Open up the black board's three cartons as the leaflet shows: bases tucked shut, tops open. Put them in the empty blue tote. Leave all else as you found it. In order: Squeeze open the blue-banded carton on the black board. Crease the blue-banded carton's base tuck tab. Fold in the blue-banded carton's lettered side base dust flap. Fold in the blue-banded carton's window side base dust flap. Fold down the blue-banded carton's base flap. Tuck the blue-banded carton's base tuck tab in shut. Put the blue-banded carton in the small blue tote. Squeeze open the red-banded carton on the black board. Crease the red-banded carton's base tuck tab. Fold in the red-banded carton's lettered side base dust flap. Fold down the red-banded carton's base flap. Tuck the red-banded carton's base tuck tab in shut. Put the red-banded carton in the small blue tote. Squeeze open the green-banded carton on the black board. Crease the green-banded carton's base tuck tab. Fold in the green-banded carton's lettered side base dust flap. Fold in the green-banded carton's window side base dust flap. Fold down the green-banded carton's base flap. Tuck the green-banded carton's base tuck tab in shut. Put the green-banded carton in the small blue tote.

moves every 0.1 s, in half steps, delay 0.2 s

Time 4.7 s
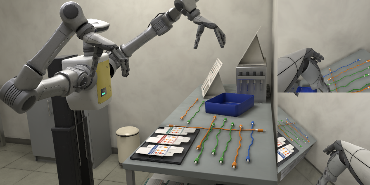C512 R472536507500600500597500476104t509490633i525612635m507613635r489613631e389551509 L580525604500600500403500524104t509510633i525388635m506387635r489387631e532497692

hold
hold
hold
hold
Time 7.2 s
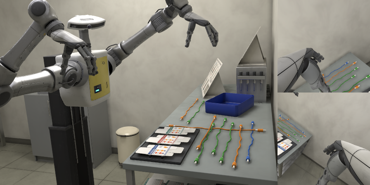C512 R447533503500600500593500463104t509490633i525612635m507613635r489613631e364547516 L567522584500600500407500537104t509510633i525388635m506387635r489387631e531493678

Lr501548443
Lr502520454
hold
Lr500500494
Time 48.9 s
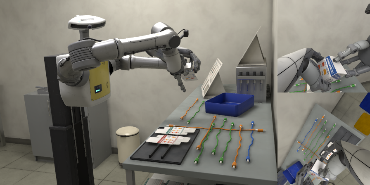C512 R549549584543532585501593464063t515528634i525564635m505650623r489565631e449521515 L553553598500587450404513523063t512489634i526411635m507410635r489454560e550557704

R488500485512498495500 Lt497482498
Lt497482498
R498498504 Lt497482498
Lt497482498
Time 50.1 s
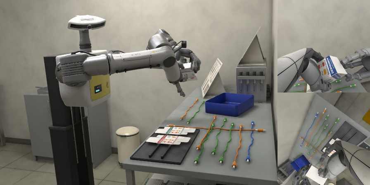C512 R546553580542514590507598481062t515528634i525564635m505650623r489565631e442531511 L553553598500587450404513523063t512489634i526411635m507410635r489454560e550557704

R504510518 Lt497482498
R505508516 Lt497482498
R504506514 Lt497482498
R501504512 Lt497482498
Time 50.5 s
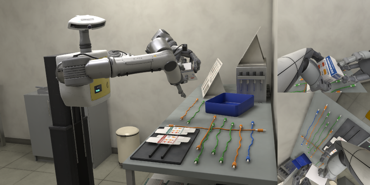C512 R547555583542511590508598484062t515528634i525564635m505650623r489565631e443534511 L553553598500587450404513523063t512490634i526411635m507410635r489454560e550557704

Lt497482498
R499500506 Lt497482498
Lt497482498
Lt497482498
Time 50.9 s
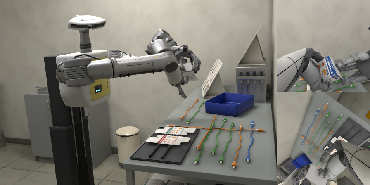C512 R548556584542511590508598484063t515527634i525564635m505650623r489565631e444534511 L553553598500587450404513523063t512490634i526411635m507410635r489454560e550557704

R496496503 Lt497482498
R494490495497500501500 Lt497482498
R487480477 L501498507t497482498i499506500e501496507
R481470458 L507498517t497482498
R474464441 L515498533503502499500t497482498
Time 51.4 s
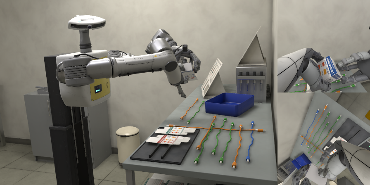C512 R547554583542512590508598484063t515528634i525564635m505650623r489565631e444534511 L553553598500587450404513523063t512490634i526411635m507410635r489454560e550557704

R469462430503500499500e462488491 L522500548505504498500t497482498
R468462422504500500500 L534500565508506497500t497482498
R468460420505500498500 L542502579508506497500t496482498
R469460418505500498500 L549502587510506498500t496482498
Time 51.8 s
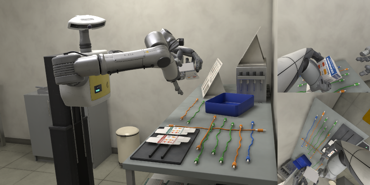C512 R542547568542511590508598484062t515528634i525564635m505650623r489565631e436531509 L557554606500588453404514525063t512489634i526411635m507410635r489454560e551556711

R469458418504500500500 L550502590510506498500t496482498
R468462420504500500500 L549502591511506497500t496482498
R469464425505500498500 L549502591511506497500t496482498e479488586
R476470442505500498500 L551500592511506497500t496482498
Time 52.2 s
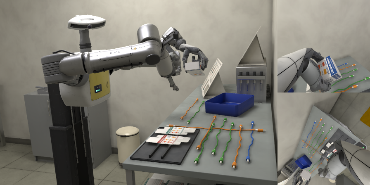C512 R535538550543508590508599488062t515528634i525564635m505650623r489565631e427529507 L568555624499591459406513531063t512489634i526411635m507410635r489454560e549556729

R485478465 L551500592511506497500t496482498
R492488485 L551502592511506497500t496482498
L551502592511506497500t496482498
R499498502 L549502591511506497500t496482498
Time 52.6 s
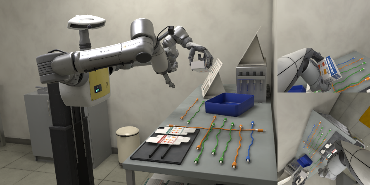C512 R531533538543505590508599491062t515528634i525564635m505650623r489565631e423529507 L579555644500594467408513537063t512489634i526411635m507410635r489454560e543553748

L549502591511506497500t496482498
L549502591511506497500t496482498
L549504591511506497500t496482498
L550502590509506496500t496482498
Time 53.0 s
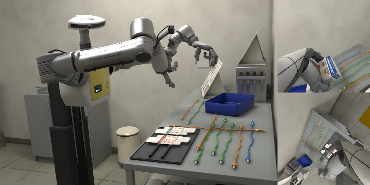C512 R531533538543505590508599491062t515528634i525564635m505650623r489565631e423529507 L590556664501597475410512543063t512489634i526411635m507410635r489454560e536550761

L550502590511506497500t496482498
L549502591511506497500t496482498
L548502589511506497500t496482498
L548502589511506497500t496482498
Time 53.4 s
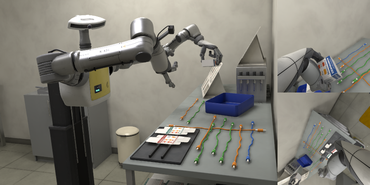C512 R531533538543505590508599491062t515528634i525564635m505650623r489565631e423529507 L601557684502598482413510548063t512489634i526411635m507410635r489454560e530547770

L548502589511506497500t496482498
L547502588511506497500t496482498
L544502584511506497500t496482498
L537500571509504496500t496482498e501492498
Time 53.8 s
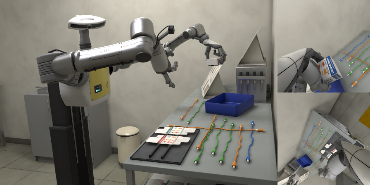C512 R531533538543505590508599491062t515528634i525564635m505650623r489565631e423529507 L612558704503599490416508553063t512489634i526411635m507410635r489454560e527545774

L529500556506504497500t496482498e505494494
Re508496502 L522500541505502498500t496482498e507496495
L511500526505502498500t496482498
L504498514t496482498
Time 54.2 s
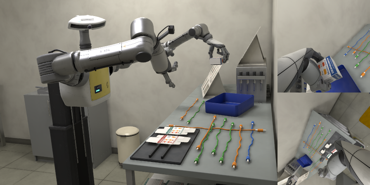C512 R531533538543505590508599491062t515528634i525564635m505650623r489565631e423529507 L621559719504600495418506557063t512489634i526411635m507410635r489454560e526543775

Lt496482498
Lt496482498
Lt496482498
Lt496482498
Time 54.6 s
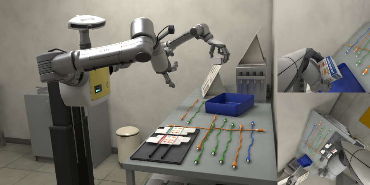C512 R531533538543505590508599491062t515528634i525564635m505650623r489565631e423528507 L622559721505600497418506558063t512489634i526411635m507410635r489454560e526543775

Lt496482498
Lt496482498
R496500498 L496498498t496482498
Lt496482498
Lt496482498
Lt496482498
Lt496482498
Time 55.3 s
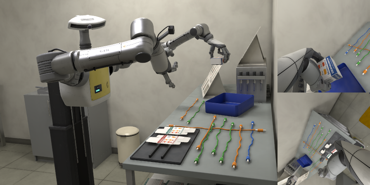C512 R531533537543505590508599491062t515528634i525564635m505650623r489565631e423528507 L622559721505600497418506557063t512489634i526411635m507410635r489454560e526543775

L496504500t496482498
L496516500t496482498
L496538498497500501500t496482498
L496566495t495482498
L493588496t495482498
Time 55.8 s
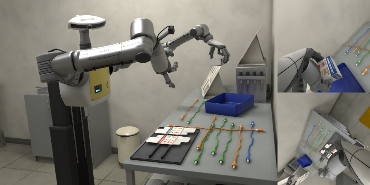C512 R531533537543505590508599491062t515528634i525564635m505650623r489565631e423528507 L622561721505600497418506557063t512489634i526411635m507410635r489454560e526543775

L493600496t495482498
L494604495497502501500t495482498
L494604495t495482498
L494604495t495482498
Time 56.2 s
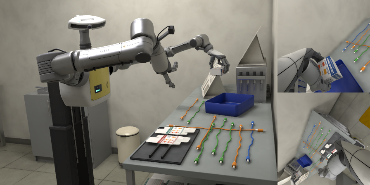C512 R531533537543505590508599491062t515528634i525564635m505650623r489565631e423528507 L621579720504600496418506557063t512489634i526411635m507410635r489454560e523551778

L492604494498500499500t495482498
L494602495497500501500t495482498
L494594495t495482498
L495586497t495482498
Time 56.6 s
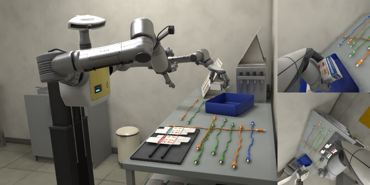C512 R531533537543505590508599491062t515528634i525564635m505650623r489565631e423528507 L620602718504600494419506558063t512489634i526411635m507410635r489454560e521562779

L496576498t495482498
L494564499t495482498
L491556500t495482498e497526492
L488546496t495482498e497520494
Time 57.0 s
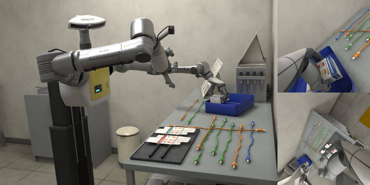C512 R531533537543505590508599491062t515528634i525564635m505650623r489565631e423528507 L620622717503600493419506558063t512489634i526411635m507410635r489454560e520571777

L488536498t495482498
L489528499t495482498
L492518498t495482498
L496510500t495482498
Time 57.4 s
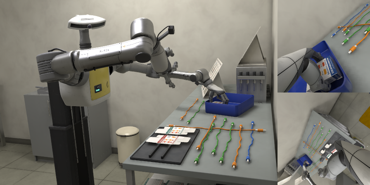C512 R531533537543505590508599491062t515528634i525564635m505650623r489565631e423528507 L618633717503600494419506558063t512489634i526411635m507410635r489454560e519576777

L497504501t495482498
L497500501t495482498
Lt495482498
Lt495482498
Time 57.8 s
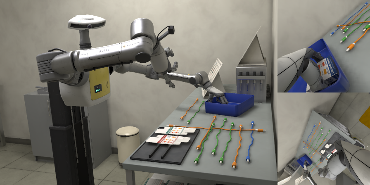C512 R531533537543505590508599491062t515528634i525564635m505650623r489565631e423528507 L617636717503600494419506558063t512489634i526411635m507410635r489454560e518578776

Lt497489499i500504500m500506499
Lt499498500i500501500m500501500
Lt500501500i500499500m500499500
hold
Lt500501500i500499500m500499500
Li500499500m500499500
Lt499504500i500496500m500496500
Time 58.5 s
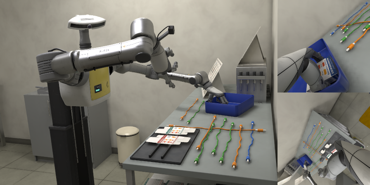C512 R531533537543505590508599491062t515528634i525564635m505650623r489565631e423528507 L617636717503600494419506558066t512491634i526410635m507409635r489454560e518578777

hold
Lt500502500i500496500r500501503
hold
L497496501t500499500
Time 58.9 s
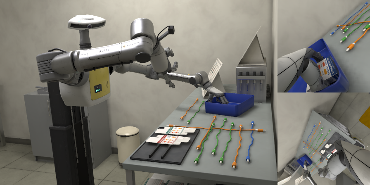C512 R531533537543505590508599491062t515528634i525564635m505650623r489565631e423528507 L617636717503600494419506558073t511494634i526407635m507405635r489454560e518578777

L497490501
L497480501
L498468499r500501502
L498458499r500501505
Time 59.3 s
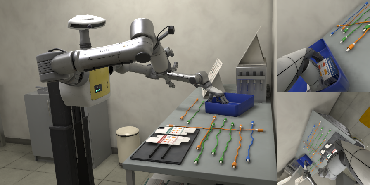C512 R531533537543505590508599491062t515528634i525564635m505650623r489565631e423528507 L617635717503600494419506558074t511494634i526405635m507405635r489455563e518577777

L499450502r500501506
L499442502r500501505
L498430499
L497422501r500500502
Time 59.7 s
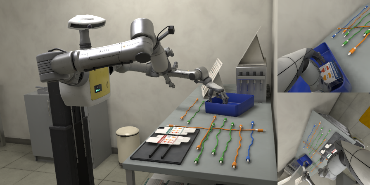C512 R531533537543505590508599491062t515528634i525564635m505650623r489565631e423528507 L617627717503600494419506558073t511494634i526405635m507405635r489456568e518573778

L497418501
L497424501
L497446501
L499468502
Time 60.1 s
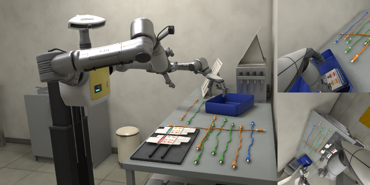C512 R531533537543505590508599491062t515528634i525564635m505650623r489565631e423528507 L617611717504600494419507558073t511494634i526405635m507405635r489456571e519565780

L497486501
hold
hold
L491498491500504500500t500501500i499498500m500498500
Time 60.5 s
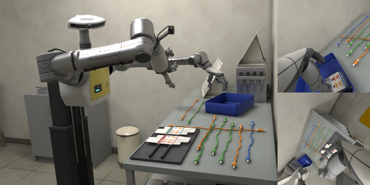C512 R531533537543505590508599491062t515528634i525564635m505650623r489565631e423528507 L617603717503600494419506558073t511494634i526405635m507405635r489456571e520562780

L482496479500508500500t499505500i499495500m500495500
L467496460501512498500t499508500i500492500m500492500
L453496444501518498500t498510499i500490500m499490500
L441496431500522500500t498510499i500491500m499489500
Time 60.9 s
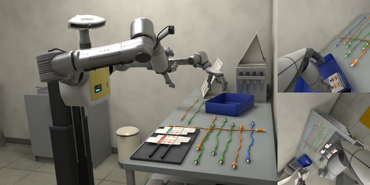C512 R531533538543505590508599491062t515528634i525564635m505650623r489565631e423528507 L615603714503600494421506560077t511496634i525402635m507402635r489456571e519562780

L434494424502524501500t499508499i500492499m500491500
L433494422502526501500
L434494420502528501500e516506483
L434496420502526501500i500499500e521506477
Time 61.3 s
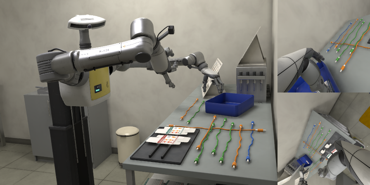C512 R531533537543505590508599491062t515528634i525564635m505650623r489565631e423528507 L604602700503600495431506572103t509508633i526390635m507389635r489456571e520563780

L434496420499526502500
L434494420499526502500
L434494423502526501500
L434494420502526501500
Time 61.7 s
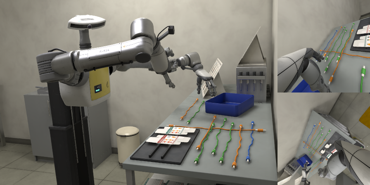C512 R531533537543505590508599491062t515528634i525564635m505650623r489565631e423528507 L590602682502600495447505584104t509510633i526387635m507387635r489456571e523564776

R497498501 L433496422500526500500
L434494423500526500500
L434494423502526501500
L434494420502526501500
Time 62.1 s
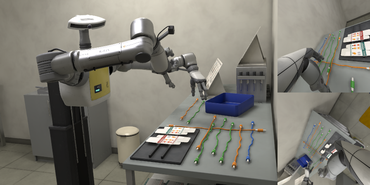C512 R531533537543505590508599491062t515528634i525564635m505650623r489565631e423528507 L575601664501600497464504593104t509510633i526387635m507387635r489456571e529567768

L434494420500526500500
L434496423500526500500
L434494423500526500500
L434494424502526501500
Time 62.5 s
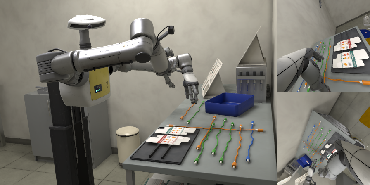C512 R531533537543505590508599491062t515528634i525564635m505650623r489565631e423528507 L561600647501600498483502599104t509510633i526387635m507387635r489456571e536571756

L434496423502526501500
L438504424500526500500
L442514426500524500500
L448532427500522500500
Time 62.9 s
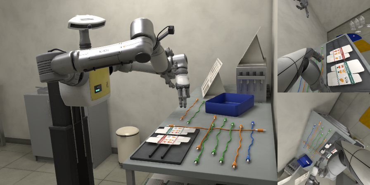C512 R531533537543505590508599491062t515528634i525564635m505650623r489565631e423528507 L547599629501600500503500600104t509510633i526387635m507387635r489456571e543573739

L453544430500522500500
L457552432500522500500
L458556433500522500500
L461554437498518499500
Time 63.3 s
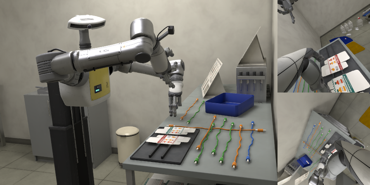C512 R531533537543505590508599491062t515528634i525564635m505650623r489565631e423528507 L536606613501600501521499598104t509510633i526387635m507387635r489456571e545577721

L465548446498516499500
L477534463500512500500
L486520479498506499500
L492508494498502499500
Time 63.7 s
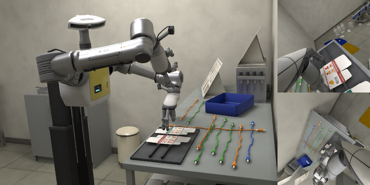C512 R531533537543505590508599491062t515528634i525564635m505650623r489565631e423528507 L528618598501600502535498594104t509510633i526387635m507387635r489456571e543583706

L497502501
hold
hold
hold
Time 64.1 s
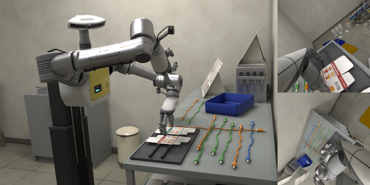C512 R531533537543505590508599491062t515528634i525564635m505650623r489565631e423528507 L526621595501600502538498593104t509510633i526387635m507387635r489456571e543585703

hold
hold
L499498506
hold
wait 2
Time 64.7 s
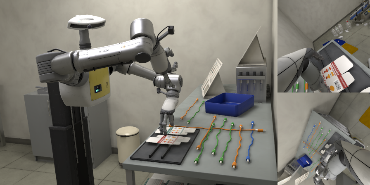C512 R531533537543505590508599491062t515528634i525564635m505650623r489565631e423528507 L526621595501600501538498593104t509510633i526387635m507387635r489456571e543585703

Lt499505498i500492497m499494499
hold
hold
Lt500501500m500497500
hold
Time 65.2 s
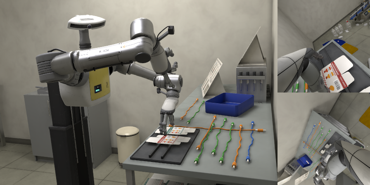C512 R531533537543505590508599491062t515528634i525564635m505650623r489565631e423528507 L526621595501600501538498593104t508514631i526380632m506382634r489456571e543585703

hold
Lt500501500
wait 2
L499506502
L499516502
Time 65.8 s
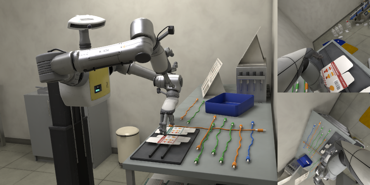C512 R531533537543505590508599491062t515528634i525564635m505650623r489565631e423528507 L526621595501600501538498593104t508515631i526380632m506380634r489456571e543585703

L499528502500502500500
L499538502
L499544502
L499544502
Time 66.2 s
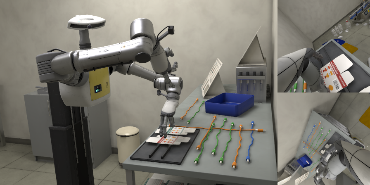C512 R531533537543505590508599491062t515528634i525564635m505650623r489565631e423528507 L526625595501600502538498592104t508516631i526380632m506380634r489456571e542587703

L499532502
L499520502
hold
hold
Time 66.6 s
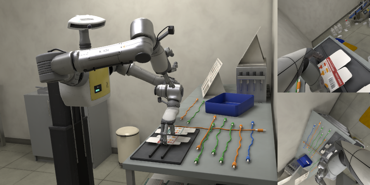C512 R531533537543505590508599491062t515528634i525564635m505650623r489565631e423528507 L526634595501600502539498592104t508516631i526380632m506380634r489456571e539591704

hold
L498500504499500502500t502489503i500511504m501511501
Lt502485503i500515504m501515501
Lt502484502i500516503m500515501
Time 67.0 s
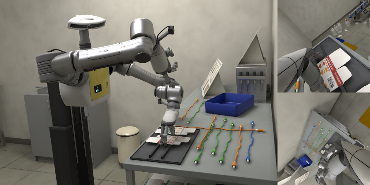C512 R531533537543505590508599491062t515528634i525564635m505650623r489565631e423528507 L526635595501600502539498592104t508515631i526380632m506380635r489456571e539592704

Lt500497501i500503501m499500500
Lt500489503i499503502m500500501r500500499
L497498501t500483503i499508503m500504501r500500497
Lt501478503i499511503m500509501
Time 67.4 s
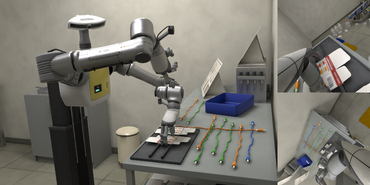C512 R531533537543505590508599491062t515528634i525564635m505650623r489565631e423528507 L526635595500600501539499592104t509509633i526388635m507390635r489456571e539592704

L498498504t500480502i499512503r500500497
L499496506495500502500t500481502i499513503r500500497
L503492508488500505500t500481502m500509500r500500497
L503490508484500505500t500480503i499512503r500500497
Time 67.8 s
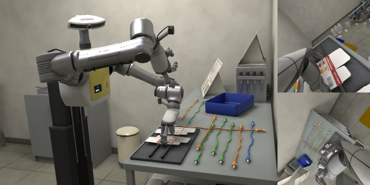C512 R531533537543505590508599491062t515528634i525564635m505650623r489565631e423528507 L526635595500600501539499592102t509507634i526388635m507390636r489456568e539592704

L502490510483500507500t500480502m500507500r500499497
L503492511482500509500t500481502r500499497
L503492511479500509500t500482502r500499497
L502494513479500509500t499483501i499512502m500505500
